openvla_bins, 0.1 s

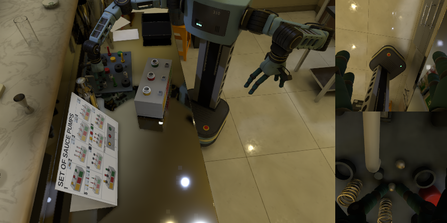R -395 -199 1377, 1 61 80, -23 -77 59, 112, tips 18 -92 115, 19 82 123, -19 14 132, -19 -12 132. L 382 -106 910, 0 60 80, -96 22 -16, 112, tips 19 66 131, 19 -66 131, -19 -66 131, -19 66 131. Base. Camera 1000, 0 -60 -80

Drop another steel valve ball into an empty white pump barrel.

128 128 128 128 128 128 255 128 128 128 128 128 128 128 126 128 128 128 128 128 128 128 128 128 128 255 128 128 128 128 128 128 128 128 128 128 128 128 128 128 128
